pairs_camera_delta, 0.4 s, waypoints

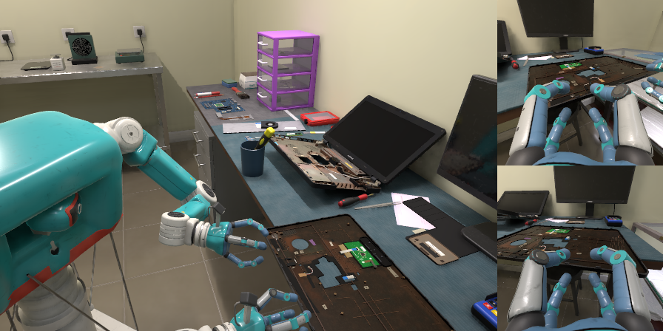R 88 277 630, 89 -14 43, 27 93 -25, 43, tips 0 -28 123, 29 0 123, 0 28 124, -29 0 123. L 29 188 798, 98 17 -12, -7 -28 -96, 44, tips 0 28 123, 29 0 123, 0 -29 123, -29 0 123. Camera 564, 0 -88 -47

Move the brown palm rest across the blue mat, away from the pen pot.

R: position x=+26 y=-8 z=+2 rotation rx=-1.7 ry=-1.1 rz=+3.2 grip=+1 thumb thumb_x=+0 thumb_y=+0 thumb_z=+0 index index_x=-1 index_y=+0 index_z=+0 middle middle_x=+0 middle_y=+0 middle_z=+0 ring ring_x=-1 ring_y=+0 ring_z=+0 | L: position x=+24 y=-8 z=+1 rotation rx=+0.6 ry=-4.6 rz=+1.6 grip=+1 thumb thumb_x=+0 thumb_y=+1 thumb_z=+0 index index_x=+0 index_y=+0 index_z=+0 middle middle_x=+0 middle_y=+0 middle_z=+0 ring ring_x=+0 ring_y=+0 ring_z=+0
